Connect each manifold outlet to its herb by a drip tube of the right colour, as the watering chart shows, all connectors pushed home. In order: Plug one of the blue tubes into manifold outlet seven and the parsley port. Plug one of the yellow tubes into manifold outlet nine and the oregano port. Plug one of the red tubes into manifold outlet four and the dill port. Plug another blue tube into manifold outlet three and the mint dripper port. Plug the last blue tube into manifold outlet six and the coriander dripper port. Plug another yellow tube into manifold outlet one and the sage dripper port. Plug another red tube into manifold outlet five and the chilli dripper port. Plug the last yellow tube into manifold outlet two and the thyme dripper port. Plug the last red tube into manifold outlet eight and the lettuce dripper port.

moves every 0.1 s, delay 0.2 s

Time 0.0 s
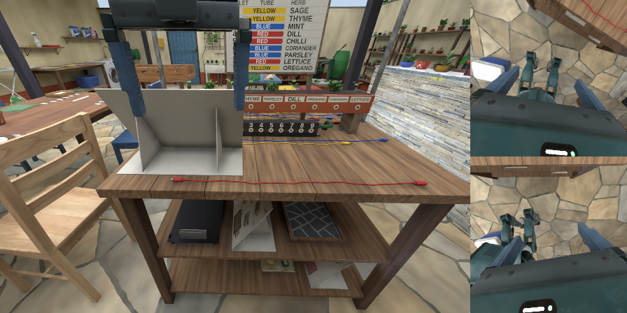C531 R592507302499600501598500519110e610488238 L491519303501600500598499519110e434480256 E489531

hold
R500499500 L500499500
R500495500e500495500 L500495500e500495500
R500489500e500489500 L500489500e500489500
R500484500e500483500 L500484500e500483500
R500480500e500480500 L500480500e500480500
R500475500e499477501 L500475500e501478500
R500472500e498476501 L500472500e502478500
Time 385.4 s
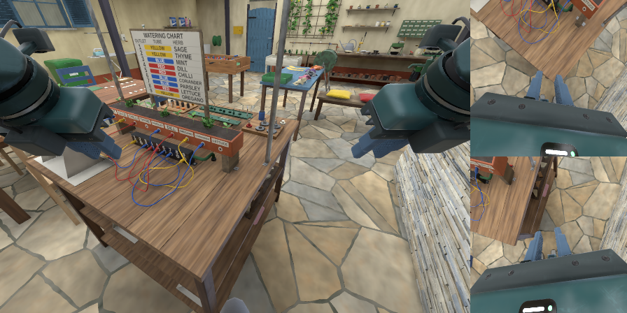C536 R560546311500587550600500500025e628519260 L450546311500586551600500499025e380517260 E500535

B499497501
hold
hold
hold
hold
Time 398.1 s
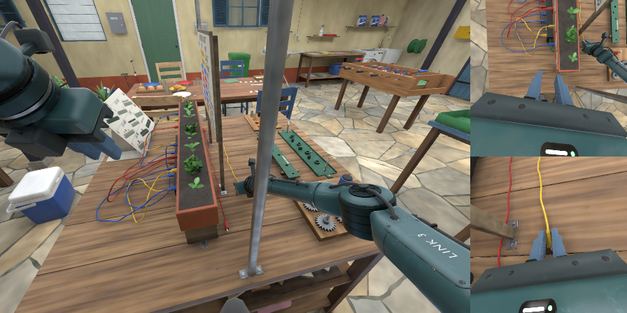C536 R512644392475570567594501534013e566572301 L450547311501586551600500499025e381517260 E500535

R517492467
R519494463
R519497462500499500500e540499487
R519498462e537499485
R520499462e535500483
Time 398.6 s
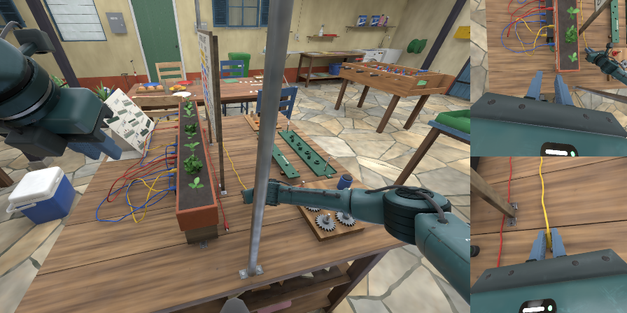C536 R519641377475570567594501534013e585571298 L450547311501586551600500499025e381517260 E500535

R520500462500500500500e532501482
R520500463
R519499463
R519499463
R519499463
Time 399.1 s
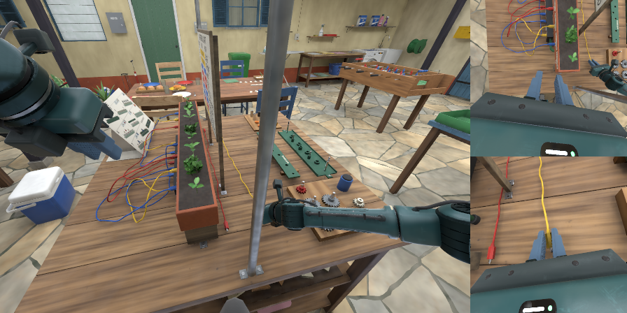C536 R530640357475570567594500535013e603571289 L450547311501586551600500499025e381517260 E500535

R519500464e524498478
R516504470e518499482
R511508479500499499500
R506511489
R501510496
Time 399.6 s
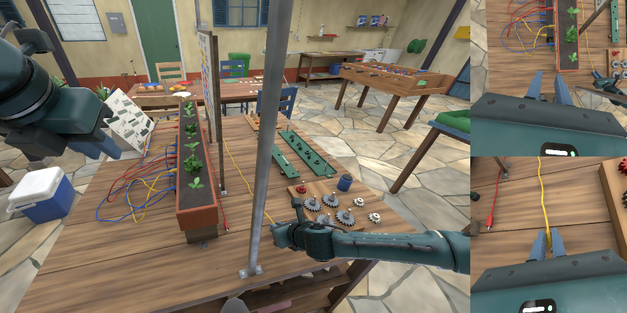C536 R539640339475570567594500535013e616571278 L450546311501586551600500499025e381517260 E500535

R500507500
hold
hold
hold
R500500500500500500512
hold
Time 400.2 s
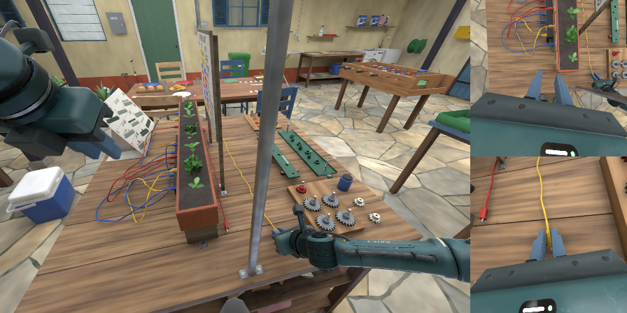C536 R539644337475570567593499536013e616573276 L450546311501586551600500499025e381517260 E500535

hold
hold
R501497499
R501493497
R502485494
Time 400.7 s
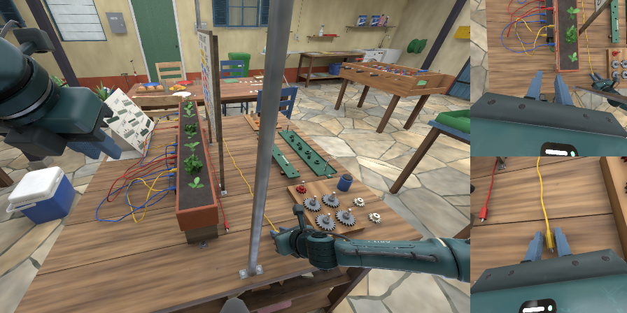C536 R539644337475570567593499536025e616573276 L450546311501586551600500499025e381517260 E500535

R504476491
R504470490500498500505
R504468489500494499500e514476493
R502472491499487497500
R500479495498481494500
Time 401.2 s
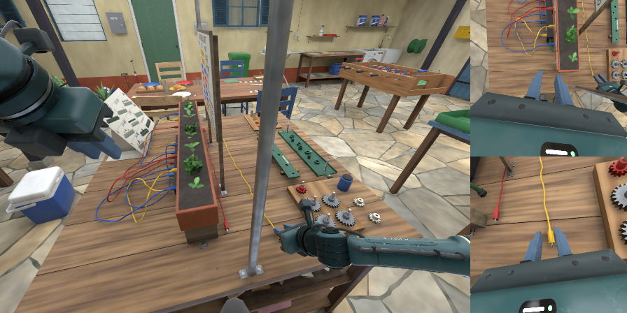C536 R541633333473570566593499538030e621568273 L450546311501586551600500499025e381517260 E500535

R498487498497476493500
R496491500496472492500
R497493501496470492500
R497493501496470492500
R497494501496472492500e483457521
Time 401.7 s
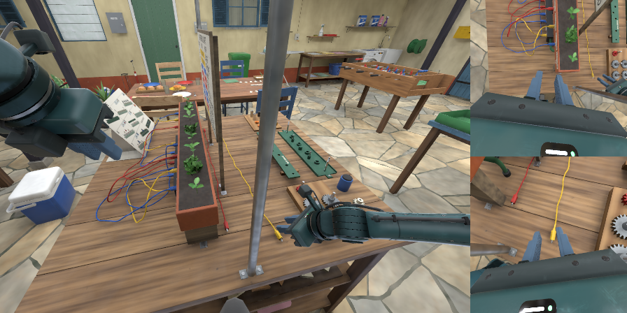C536 R540624331458576549570493571030e625554273 L450547311501586551600500499025e381517260 E500535

R498494501497473492500e482465519
R500494502497474492500e489486511
R500494500497472492500e494503507
R499493499496470492500e491506510
R498493499496469492500e489503512
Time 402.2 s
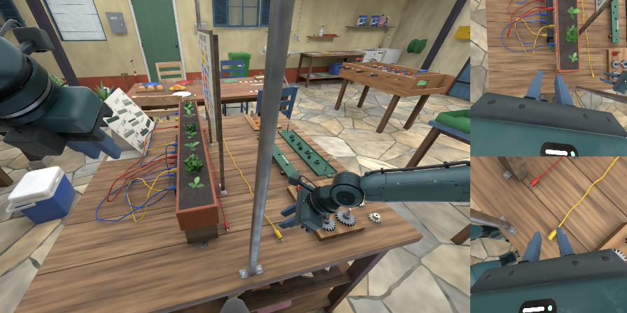C536 R540621332453585522527490596030e619537281 L450546311501586551600500499025e381517260 E500535

R499493500496469492500e485503515
R500494500496469493500e482502517
R501496501497469494500e480501517
R500497502497469496500e479504517
R500499503497469498500
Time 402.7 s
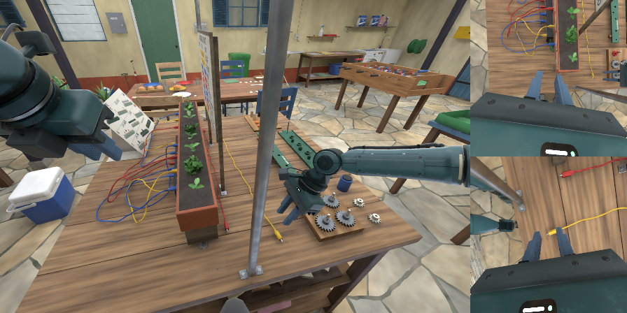C536 R539618332461592492472497596030e612540288 L450547311501586551600500499025e381518260 E500535

R500502503497469500500
R501505503496469502500e476508514
R501504503496469503500
R501504503496468503500
R500504504497468503500
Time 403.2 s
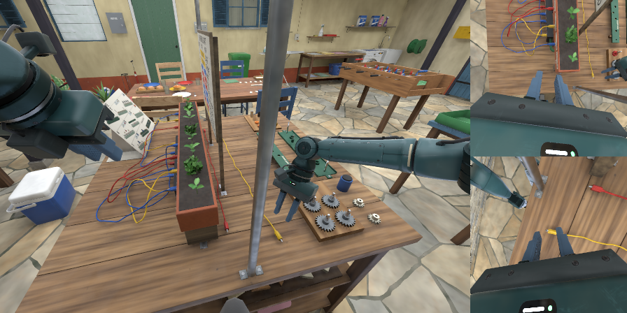C536 R540618334474591467425502566030e601543296 L450547311500586551600500499025e380517260 E500535

R501506504497469502500
R501510504497473502500
R501514503497477502500e474511508
R502522502498484501500e478514506
R501528502499490501500e482516503
